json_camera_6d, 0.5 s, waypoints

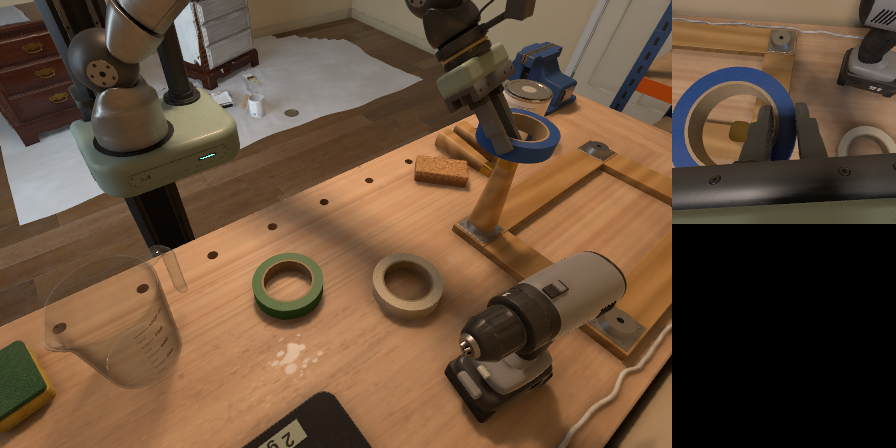R 238 -116 530, 50 84 19, -66 52 -54, 19. Camera 519, 3 -70 -71
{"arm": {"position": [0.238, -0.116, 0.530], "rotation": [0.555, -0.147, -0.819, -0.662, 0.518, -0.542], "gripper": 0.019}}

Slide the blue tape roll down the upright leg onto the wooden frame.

{"arm": {"position": [0.239, -0.020, 0.622], "rotation": [0.552, -0.150, -0.820, -0.660, 0.522, -0.540], "gripper": 0.000}}
